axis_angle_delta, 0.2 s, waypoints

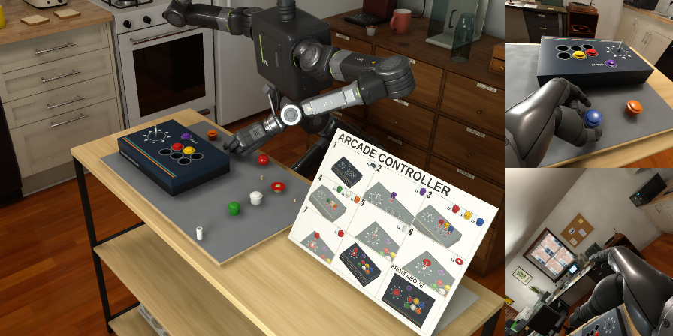R 395 -113 469, 34 94 -3, 93 -33 16, 96, tips 15 -12 123, 21 106 124, 4 106 125, -13 107 122, -28 104 102. L 391 285 38, 17 -69 -71, -97 -24 0, 26, tips 15 -18 125, 15 -74 125, 6 -43 74, -10 -40 66, -21 -40 59. Camera 1039 1645 909, -39 -75 -54, -89 46 0

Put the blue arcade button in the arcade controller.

right position: -0.1 -0.2 0.0; rotation: 0.24 0.52 -0.82 0.1
left position: 0.1 -0.3 0.0; rotation: -0.32 0.93 -0.15 0.5; gripper: 1.6; thumb: 0.0 -0.7 0.0; index: 0.0 0.8 0.0; middle: 0.0 0.0 -0.1; ring: 0.0 0.0 0.0; little: -0.1 0.0 0.0
